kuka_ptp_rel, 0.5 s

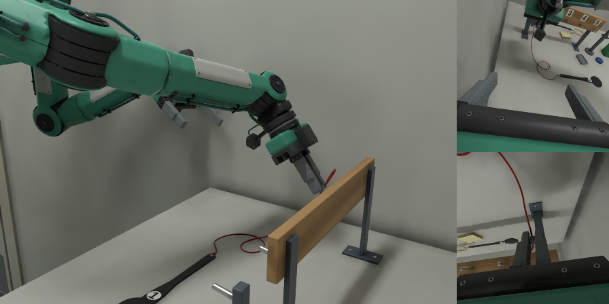R joints 69 -7 -94 45 -144 68 -94, 780 65 926, 58 -19 -79, 30 95 0, 8. L joints -14 12 2 132 -144 61 -14, 490 204 1001, 75 -44 -50, -42 -89 15, 110. Torso joints 777. Camera 845 -781 1258, -27 92 -30, 96 28 1

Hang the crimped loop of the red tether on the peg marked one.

R: PTP_REL {A1 -0.36, A2 -3.18, A3 0.27, A4 -8.88, A5 0.90, A6 -4.34, A7 -3.13}
R: GRIP(0.0)
